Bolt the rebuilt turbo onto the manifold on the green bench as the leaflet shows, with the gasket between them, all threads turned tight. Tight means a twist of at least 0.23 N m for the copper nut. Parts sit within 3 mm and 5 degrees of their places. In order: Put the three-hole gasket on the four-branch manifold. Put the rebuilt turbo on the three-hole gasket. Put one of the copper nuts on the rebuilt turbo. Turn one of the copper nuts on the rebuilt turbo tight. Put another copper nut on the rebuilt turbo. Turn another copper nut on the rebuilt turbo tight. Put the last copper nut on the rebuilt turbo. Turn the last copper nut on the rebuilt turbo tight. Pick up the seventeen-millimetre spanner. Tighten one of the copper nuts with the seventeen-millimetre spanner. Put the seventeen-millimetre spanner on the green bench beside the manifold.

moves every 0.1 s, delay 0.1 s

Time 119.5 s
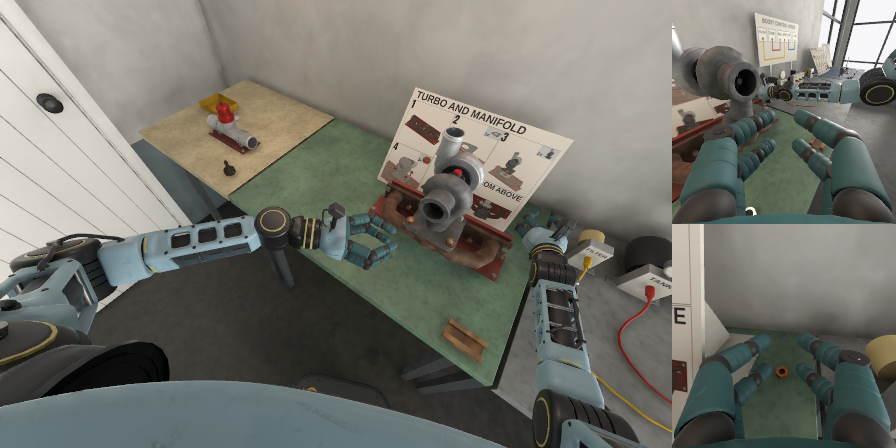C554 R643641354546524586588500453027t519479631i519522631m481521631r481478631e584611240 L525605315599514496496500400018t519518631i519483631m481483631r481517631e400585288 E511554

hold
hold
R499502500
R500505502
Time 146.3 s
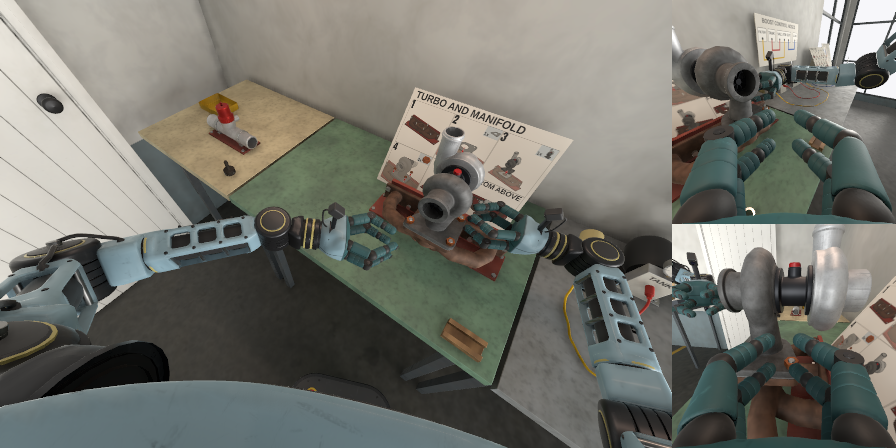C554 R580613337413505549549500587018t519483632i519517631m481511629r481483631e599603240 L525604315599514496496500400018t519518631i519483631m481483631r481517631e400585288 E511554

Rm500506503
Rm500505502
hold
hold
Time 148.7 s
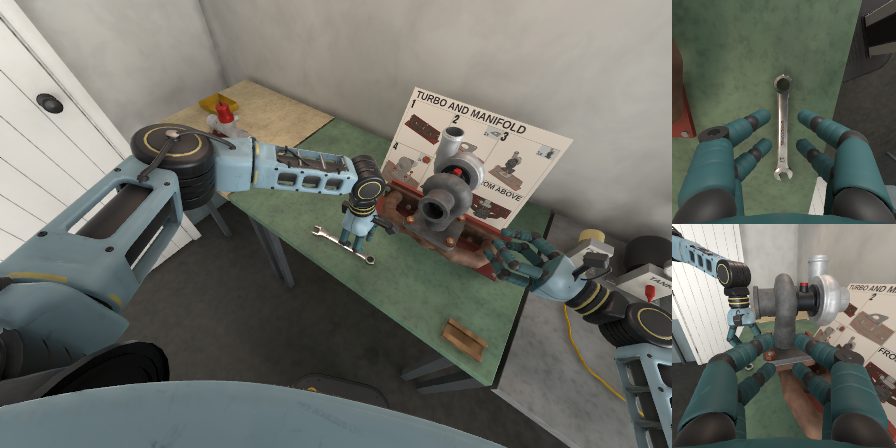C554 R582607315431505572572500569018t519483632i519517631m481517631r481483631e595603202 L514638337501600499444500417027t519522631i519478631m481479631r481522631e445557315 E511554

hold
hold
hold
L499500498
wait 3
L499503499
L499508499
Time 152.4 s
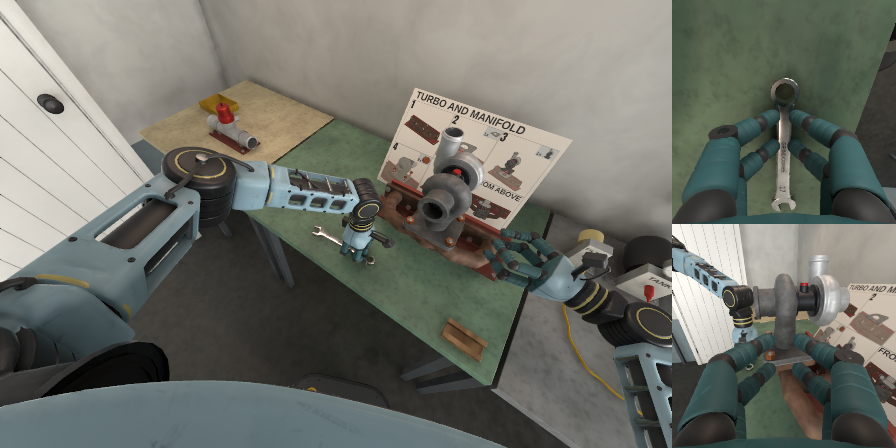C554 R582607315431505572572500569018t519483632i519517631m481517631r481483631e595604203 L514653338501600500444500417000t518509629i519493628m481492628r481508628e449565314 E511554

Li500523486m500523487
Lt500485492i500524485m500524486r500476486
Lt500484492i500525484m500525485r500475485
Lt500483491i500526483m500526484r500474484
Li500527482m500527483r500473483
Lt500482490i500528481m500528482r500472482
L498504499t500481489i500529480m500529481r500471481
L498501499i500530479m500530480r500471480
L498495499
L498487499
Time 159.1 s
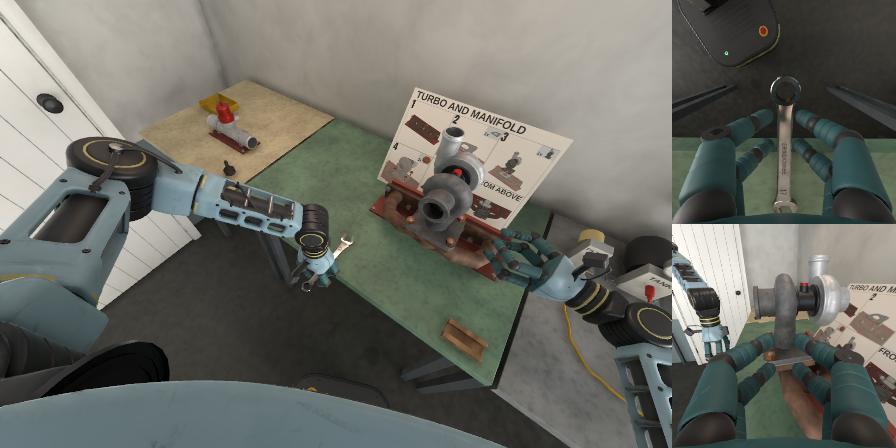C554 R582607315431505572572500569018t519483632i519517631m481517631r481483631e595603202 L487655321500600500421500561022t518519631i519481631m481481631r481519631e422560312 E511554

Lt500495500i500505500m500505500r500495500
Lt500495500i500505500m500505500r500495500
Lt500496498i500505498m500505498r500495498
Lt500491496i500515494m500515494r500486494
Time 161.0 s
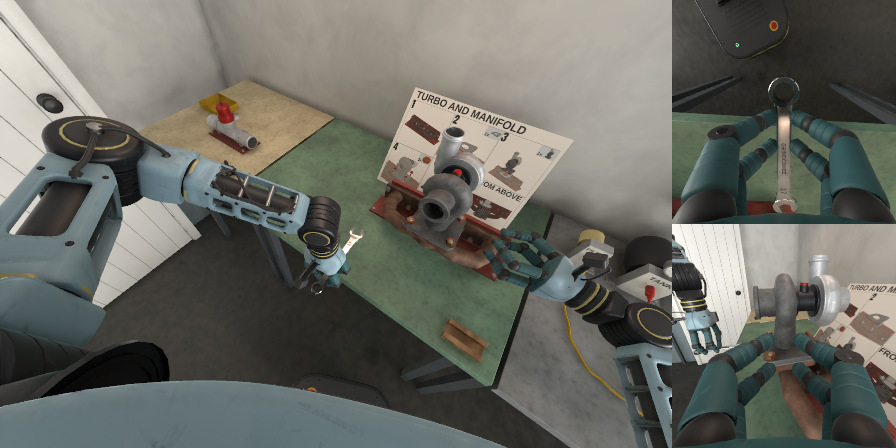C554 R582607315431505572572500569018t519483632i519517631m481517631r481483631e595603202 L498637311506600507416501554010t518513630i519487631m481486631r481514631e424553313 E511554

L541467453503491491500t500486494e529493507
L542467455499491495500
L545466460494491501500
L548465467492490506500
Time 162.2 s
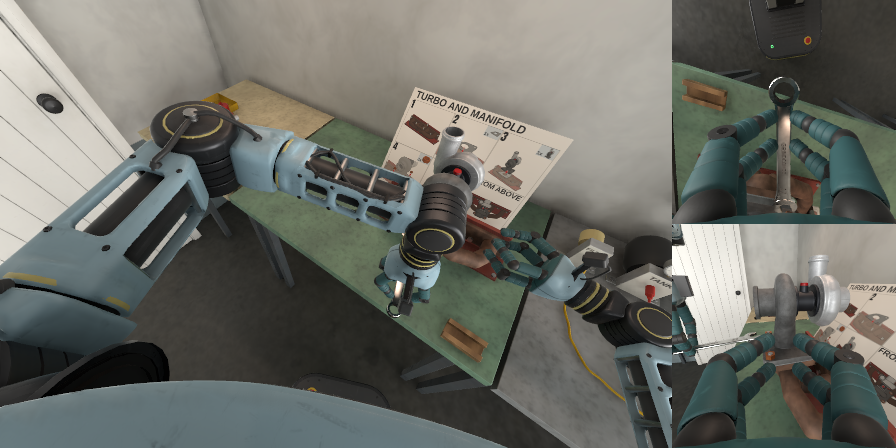C554 R581607315431505572572500569018t519483632i519517631m481517631r481483631e595603202 L531616297500600499406500534010t518513630i519487631m481486631r481514631e457550314 E511554

hold
hold
L498499500
hold
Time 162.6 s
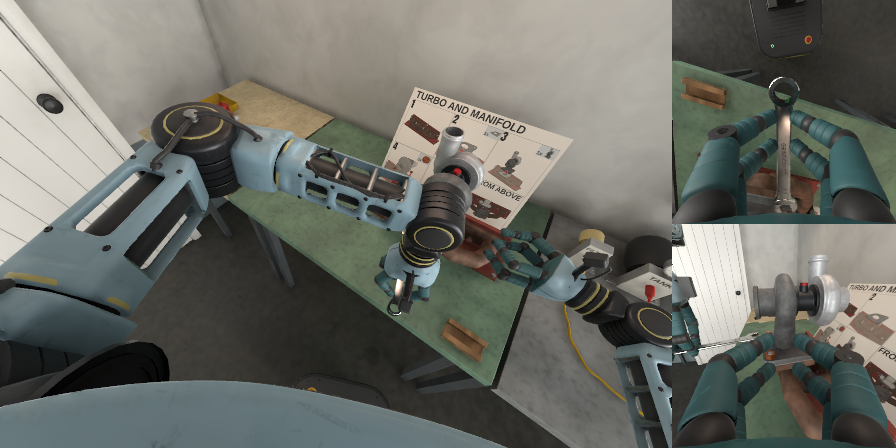C554 R581607315431505572572500569018t519483632i519517631m481517631r481483631e595603202 L531616297500600500406500534010t518513630i519487631m481486631r481514631e457550314 E511554

L499499500
L500499501501500499500
L502500503
L503500507502499498500
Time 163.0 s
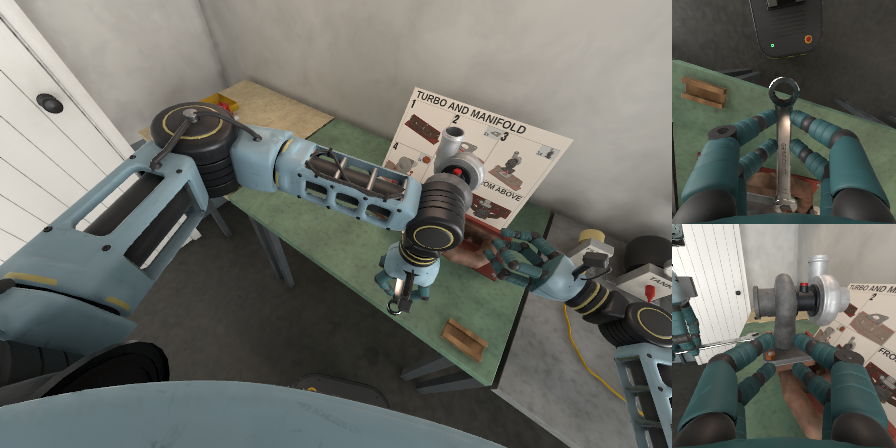C554 R582607315431505572572500569018t519483632i519517631m481517631r481483631e595603202 L531616298500600500406500534010t518513630i519487631m481486631r481514631e457550314 E511554

L503501509
L502500511e501497500
L501500510
L500500507
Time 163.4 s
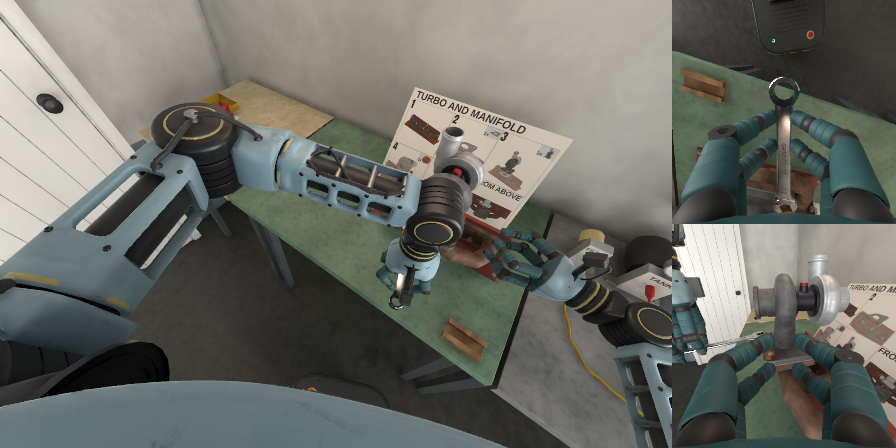C554 R582607315431505572572500569018t519483632i519517631m481517631r481483631e595603202 L532617302502600501406501533010t518513630i519487631m481486631r481513631e457550314 E511554

L499500504
hold
hold
hold
L499499500
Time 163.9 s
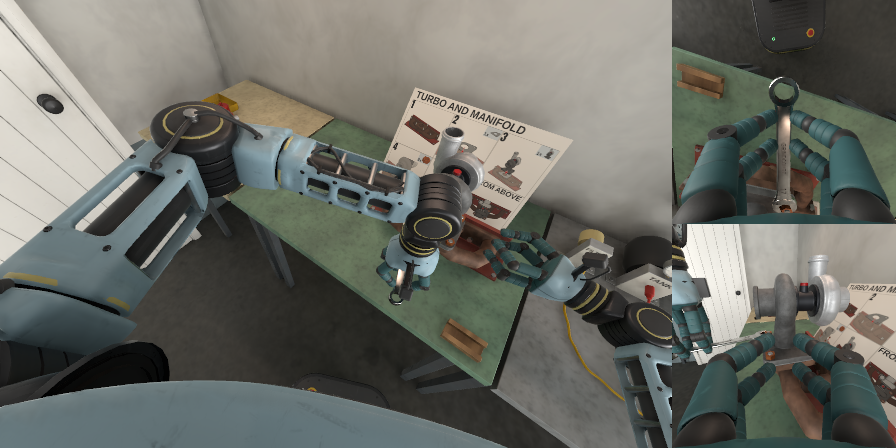C554 R581607315431505572572500569018t519483632i519517631m481517631r481483631e595603202 L532617303502600501406501533010t518513630i519487631m481486631r481513631e457550314 E511554

L499499502
L498499505
L497499507501501499500
L491499509501506499500
L484499510500512500500
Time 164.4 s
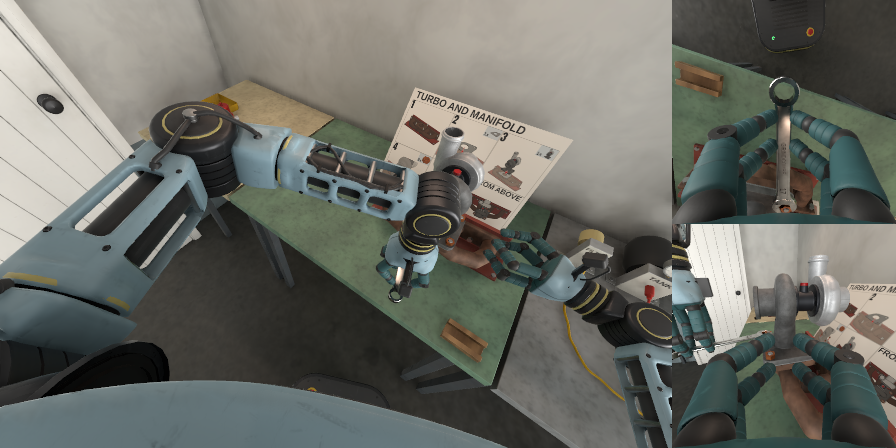C554 R581607315431505572572500569018t519483632i519517631m481517631r481483631e594603202 L532617305502600501406501534010t518513630i519487631m481486631r481513631e455550315 E511554

L478499511500517500500
L475499512500520500500
L476499514501520500500
L477499514501519500500
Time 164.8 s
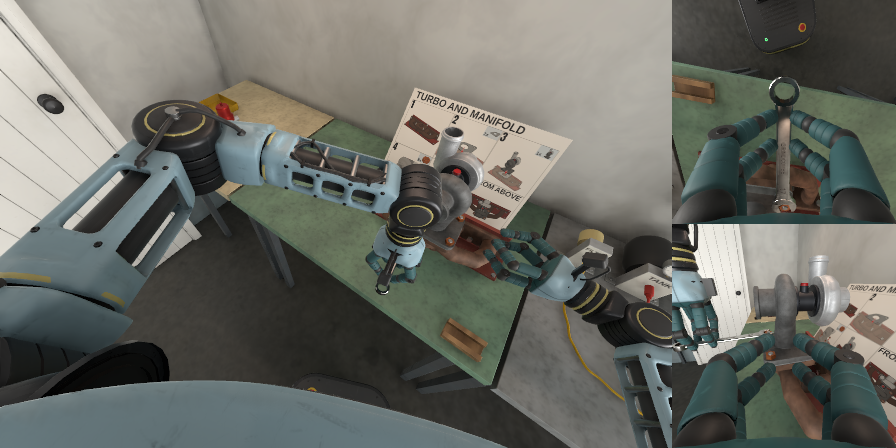C554 R581607315431505572572500569018t519483632i519517631m481517631r481483631e595603203 L526617308502600501414502551010t518513630i519487631m481486631r481513630e448550316 E511554

L480499514501518500500
L482499514500517500500
L483499515500517500500
L483499515500517500500t500487495m500525487
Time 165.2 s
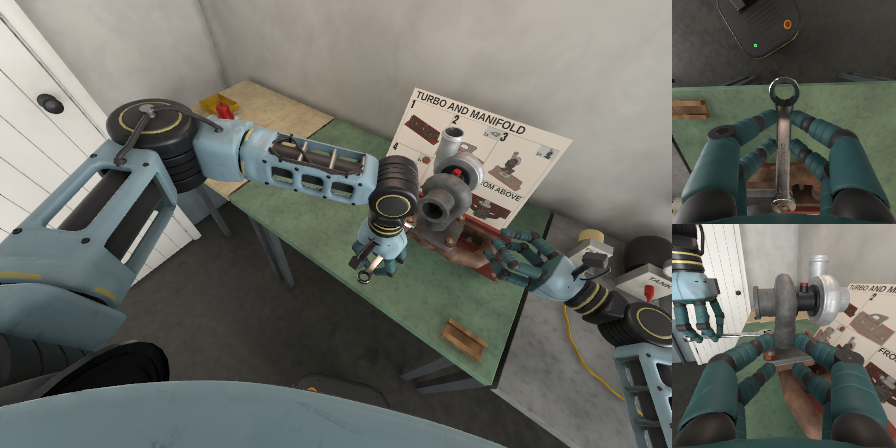C554 R582607315431505572572500569018t519483632i519517631m481517631r481483631e595603203 L520617313502600500426502568010t518513630i519487631m481486631r481513630e442550316 E511554

L484499516501516500500
L486499515501515500500e491496499
L489499512501512500500
L492499509501508500500
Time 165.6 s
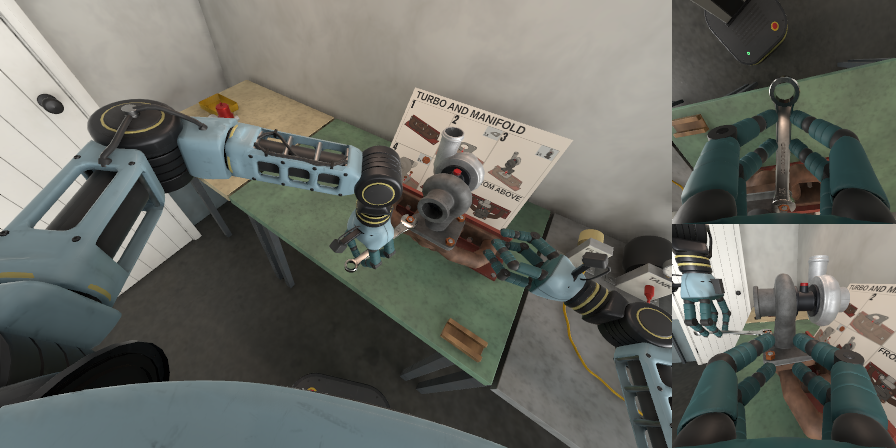C554 R582607315431505572572500569018t519483632i519517631m481517631r481483631e595603203 L515617317502600500440501580010t518513630i519487631m481486631r481513630e438549316 E511554

L495499505501505500500
hold
hold
L498499501500500500500
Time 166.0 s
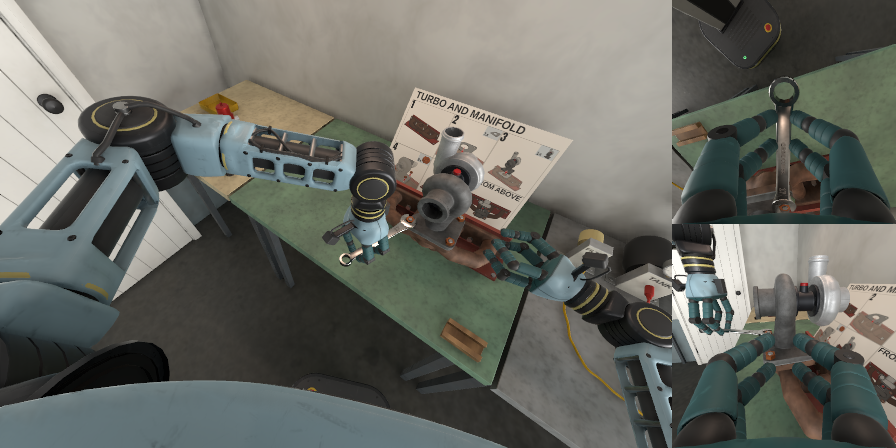C554 R582607315431505572572500569018t519483632i519517631m481517631r481483631e595603203 L514617319502600500445501583010t518513630i519487631m481486631r481513631e437549316 E511554

hold
hold
hold
L499499499501499500500
L500499498501498500500
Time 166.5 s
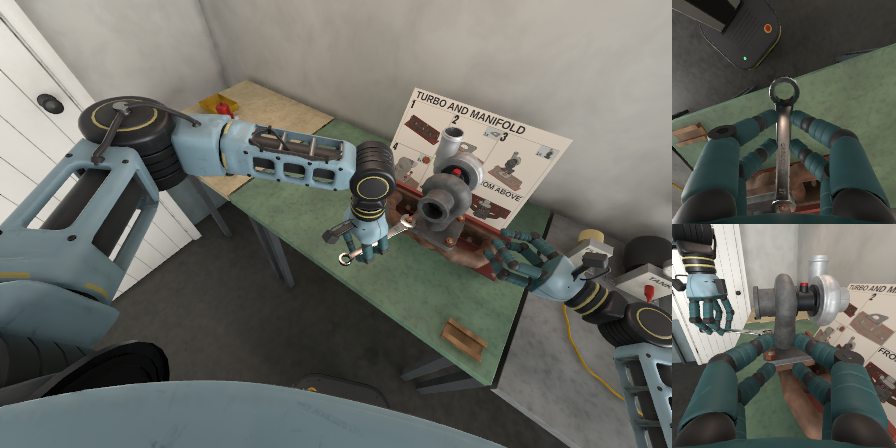C554 R582607315431505572572500569018t519483632i519517631m481517631r481483631e595603203 L514617319502600500445501583010t518513630i519487631m481486631r481513630e437549316 E511554

L502499496501497500500
L502499494500496499500
L500499492
L496499490
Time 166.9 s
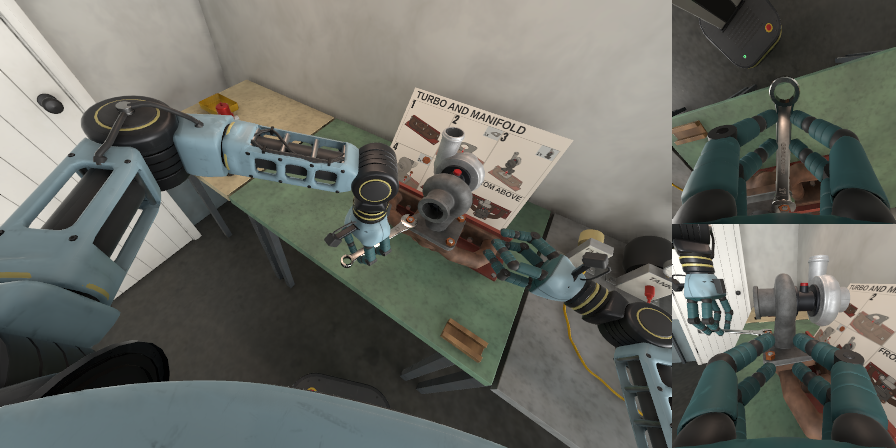C554 R582607315431505572572500569018t519483632i519517631m481517631r481483631e595603202 L515617318502600500442501581010t518513630i519487631m481486631r481513631e438549316 E511554

L491498486500499500500
L486497481
L482493475
L480490469
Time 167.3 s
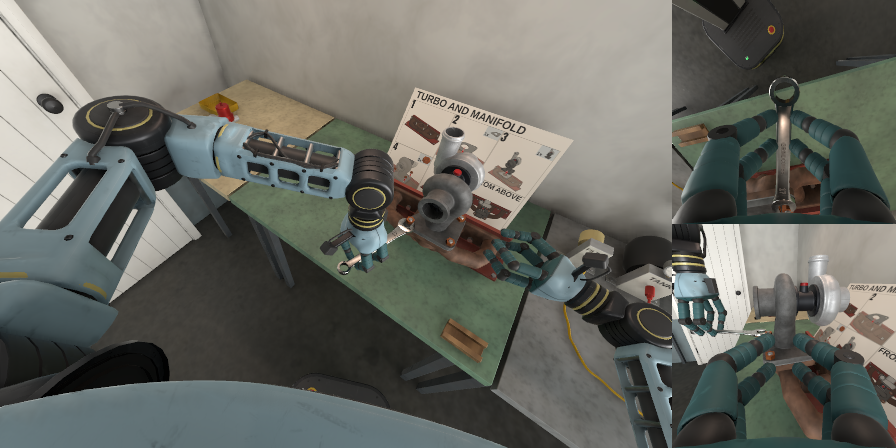C554 R582607315431505572572500569018t519483632i519517631m481517631r481483631e595603202 L511617312502600500441501581010t518513630i519487631m481486631r481513631e435548315 E511554

L481490459
L484494451e492494499
L488497454
L491499464
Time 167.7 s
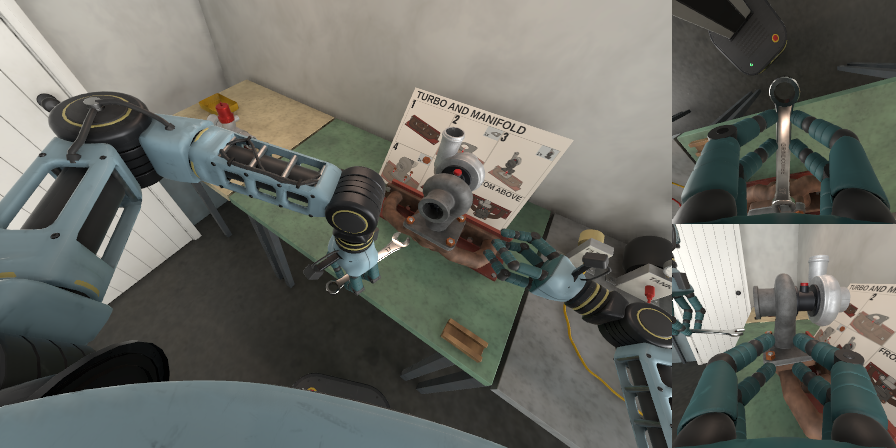C554 R582607315431505572572500569018t519483632i519517631m481517631r481483631e595603202 L506614299502600501441501581010t518513630i519487631m481486631r481513631e432546315 E511554

L495499478
hold
hold
Li500524487m500526486
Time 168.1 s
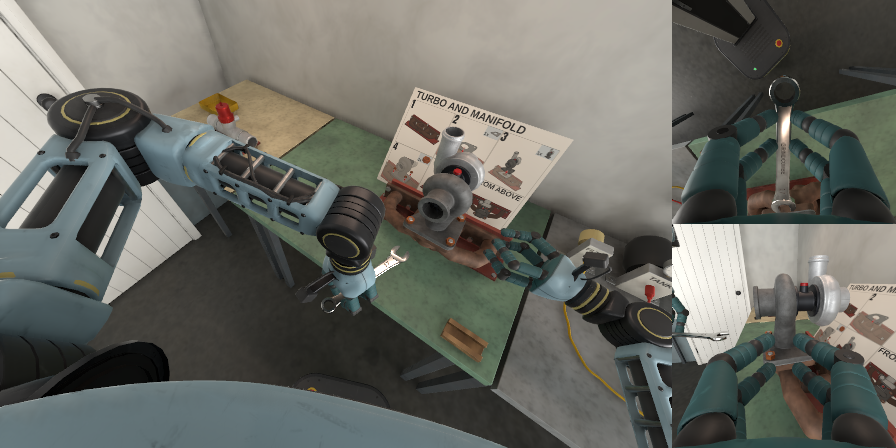C554 R582607315431505572572500569018t519483632i519517631m481517631r481483631e595603202 L505614293502600500441501581010t518513630i519487631m481486631r481513631e432546315 E511554

hold
hold
B500497497
B499489487
B498478474
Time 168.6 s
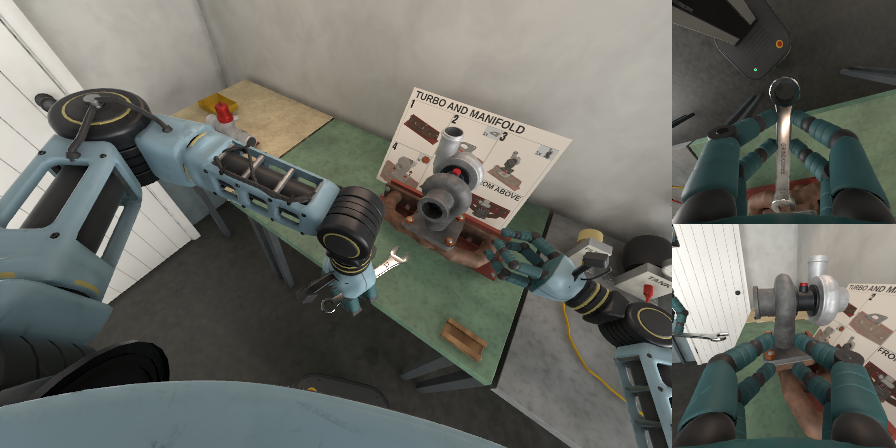C554 R582607315431506572572500569018t519483632i519517631m481517631r481483631e596603202 L506614293502600500441501581010t518513630i519487630m481486631r481513631e434546315 E511554

B497467461
B496457449
B495449440
B494444435
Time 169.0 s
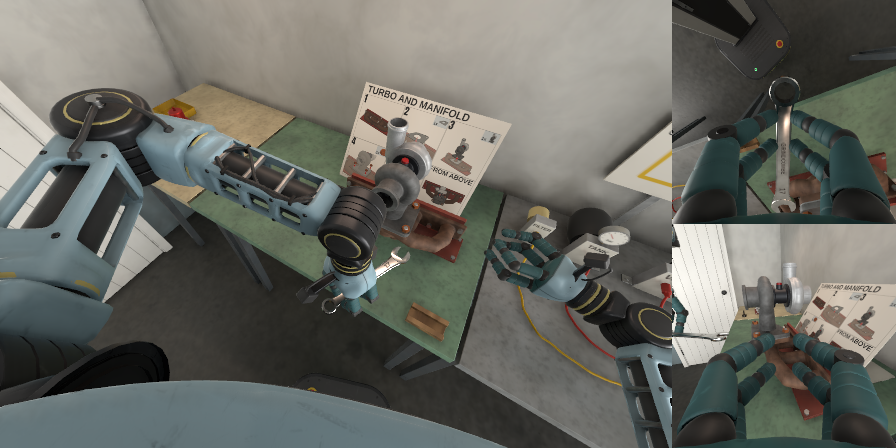C554 R582607314431505572573500569018t519483632i519517631m481517631r481483631e595603202 L506614293502600500441501581010t518513630i519487630m481486631r481513631e433546315 E511554

B493443433
L498499498 B493444433
B494447437
B495452444
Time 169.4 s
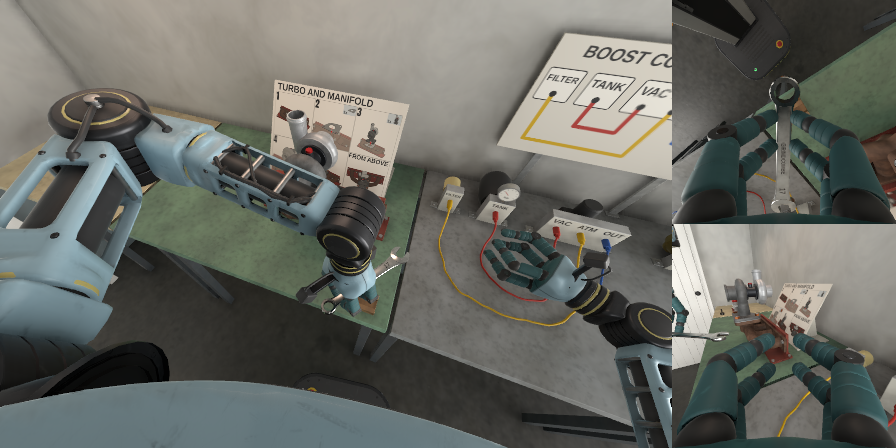C554 R581607315431505572572500569018t519483632i519517631m481517631r481483631e594603202 L505614293502600500441501581010t518513630i519487630m481486631r481513631e431546315 E511554

B496460453
B498471465
B499482479
hold
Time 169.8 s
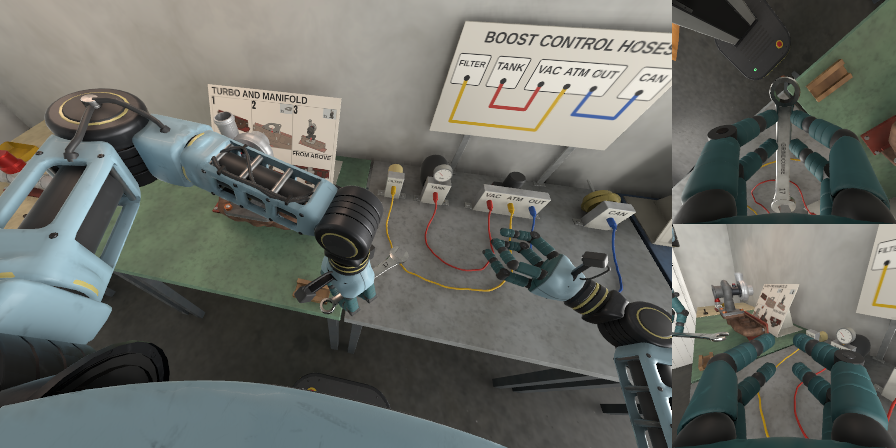C554 R580607315431505572572500569018t519483632i519517631m481517631r481483631e593603203 L504614294501600500441501581010t518513630i519487630m481486631r481513631e429546316 E511554

hold
hold
hold
hold
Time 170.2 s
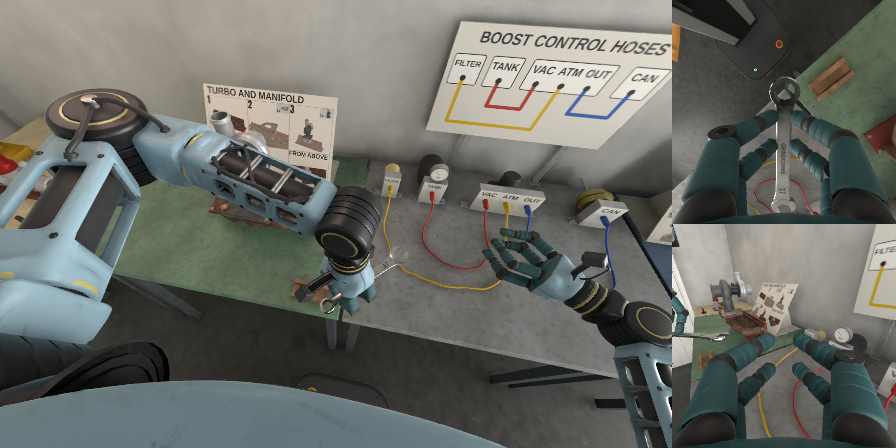C554 R582607315431506572572500569018t519483632i519517631m481517631r481483631e596603202 L505614293502600500441501581010t518513630i519487630m481486631r481513631e433546315 E511554

hold
hold
hold
L498496501500496499500
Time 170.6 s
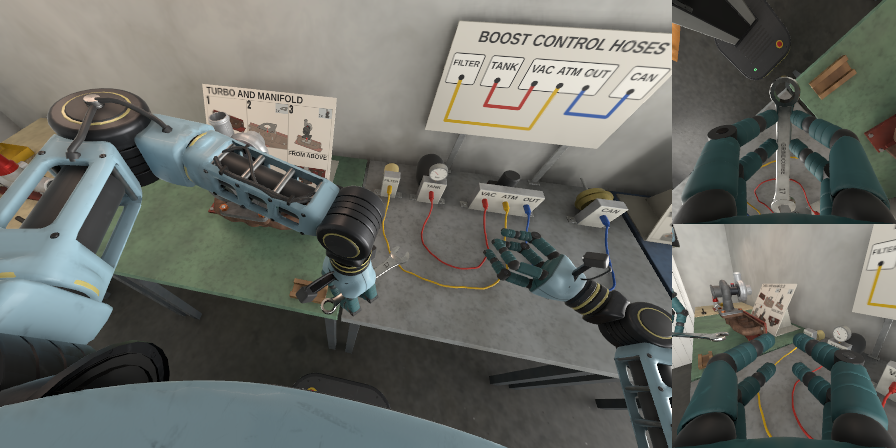C554 R582607315431505572572500569018t519483632i519517631m481517631r481483631e595603203 L505614293502600500441501581010t518513630i519487630m481486631r481513631e432546315 E511554

L498492503500491499500
L499488511501481498500
L499485520502472497500
L498484530504464495500
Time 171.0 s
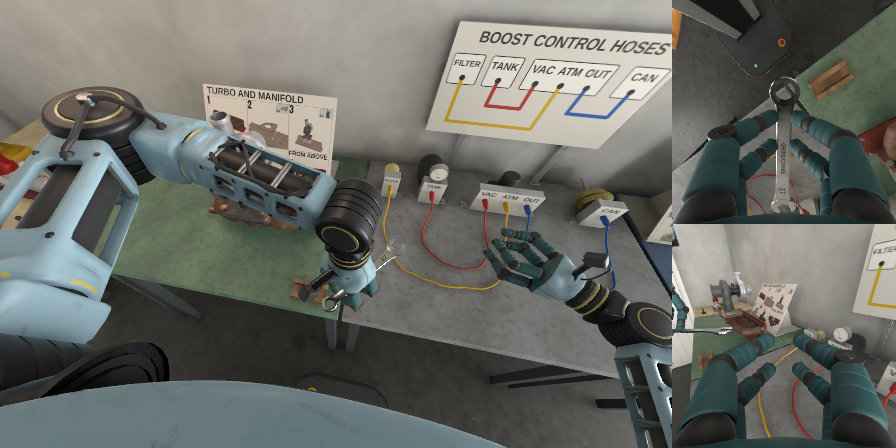C554 R582607315431505572572500569018t519483632i519517631m481517631r481483631e595603203 L505611296503600501428502570010t518513630i519487630m481486631r481513631e430545315 E511554

L497486536505460492500
L497488541506459489500
L497491544507459487500e479496493
L497493546507460487500e480498494
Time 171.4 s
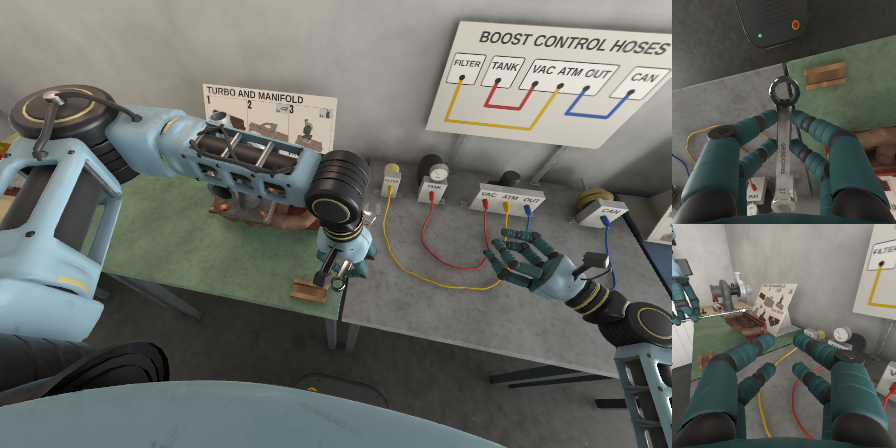C554 R582607315431505572572500569018t519483632i519517631m481517631r481483631e595603202 L505607309511599510405507531010t518513630i519487630m481486631r481513631e423544313 E511554

L498494547507460486500
L498494548506460486500
L498497550504459486500
L498498551501459488500
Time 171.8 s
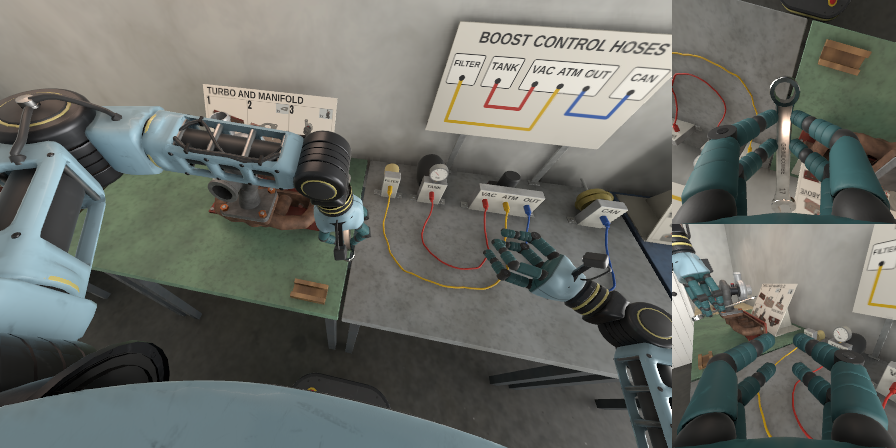C554 R582607315431505572572500569018t519483632i519517631m481517631r481483631e595603202 L505606326518596523403521487010t518513630i519487630m481486631r481513631e419545312 E511554

L498499553498459489500
L499500552495459492500
L499501552492459494500e518503506
L499502551489459497500
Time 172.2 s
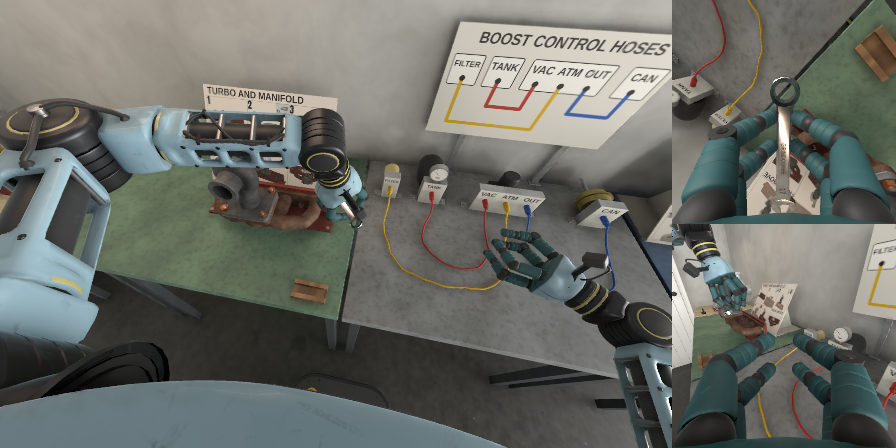C554 R582607315431505572573500569018t519483632i519517631m481517631r481483631e595603202 L504606343516595526422528444010t518513630i519487630m481486631r481513631e421548312 E511554

L499503550487459499500t501487495m500526485
L500504548486460501500
L500505546485460502500
L500508544486460503500
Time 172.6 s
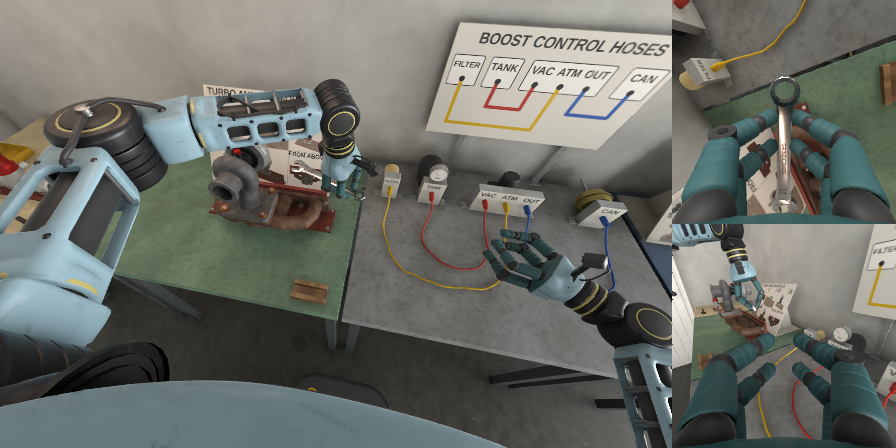C554 R582607315431505572573500569018t519483632i519517631m481517631r481483631e595603202 L504608360506599515456516412010t519514631i519487630m481487630r481514631e433549315 E511554

L500511541487460503500
L500514535491460503500
L498517527494463502500
L492518513497473502500
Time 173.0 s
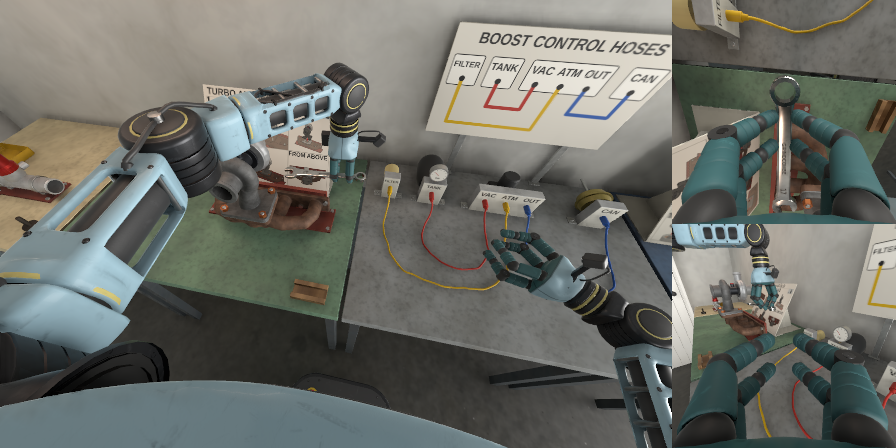C554 R582607315431505572573500569018t519483632i519517631m481517631r481483631e594603202 L503612372500600502499502400010t519514631i519487630m481487630r481514631e450553315 E511554

L485515501499484501500
L484511495
L485507494
hold
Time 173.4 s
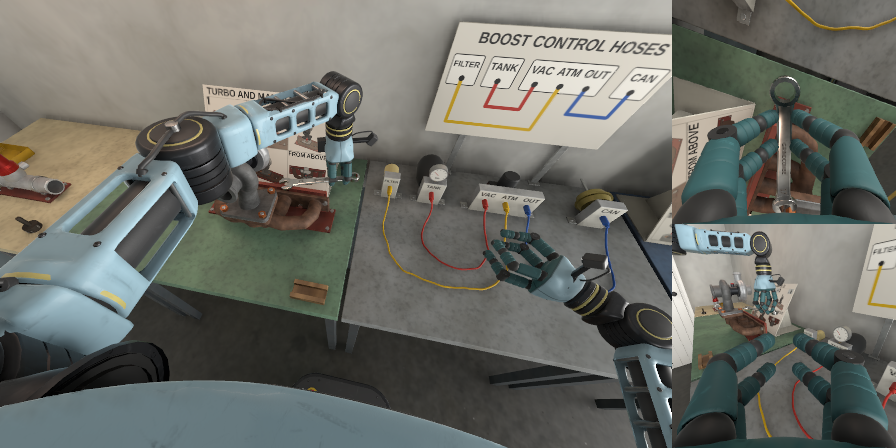C554 R582607315431505572572500569018t519483632i519517631m481517631r481483631e595603202 L499617373499600501513501401010t519514631i519487630m481487630r481514631e449555315 E511554

hold
hold
hold
hold
